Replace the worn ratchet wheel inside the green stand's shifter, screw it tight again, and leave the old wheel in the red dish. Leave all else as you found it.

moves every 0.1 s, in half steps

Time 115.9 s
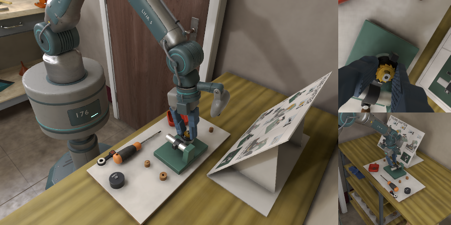C538 R522628380517598490584480450024e448511434

hold
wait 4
R498498501500500500510
hold
hold
hold
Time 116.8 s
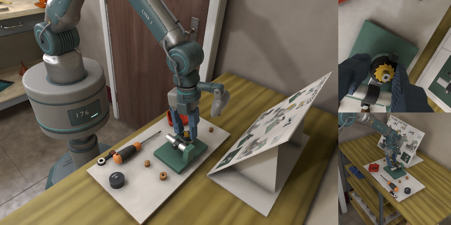C538 R522628380517598490584480450035e448511434

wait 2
R500494500
R499484498
R497470499
R493454499
R482448496499502498500
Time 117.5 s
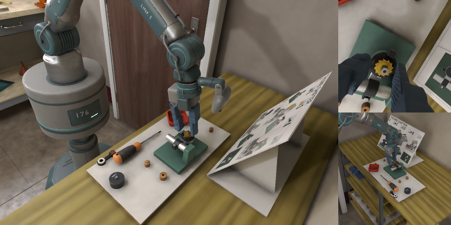C538 R522623380517598490584480450035e446509435

R452458486499504498500
R422474480499506498500
R402488473499508498500
R395498471499508498500
R394508471499508498500
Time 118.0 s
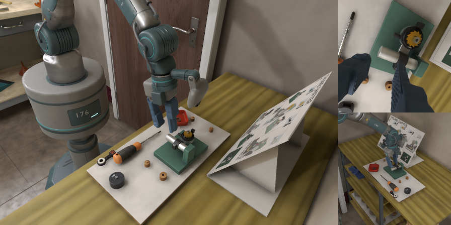C538 R503617374518598488581478445035e433501437

R398516472499508498500
R399524472497508499500
R401528472497508499500
R400532473498508501500
R399532473498508501500
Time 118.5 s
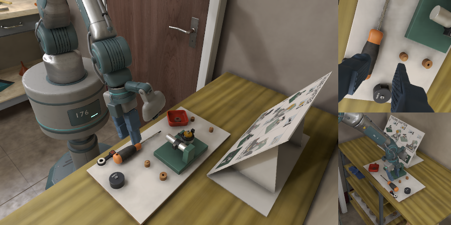C538 R479623368520597485577476441035e422498434

R400532473497508499500
R408534476499508498500
R428542482499506498500
R455548489498504501500
R479538495
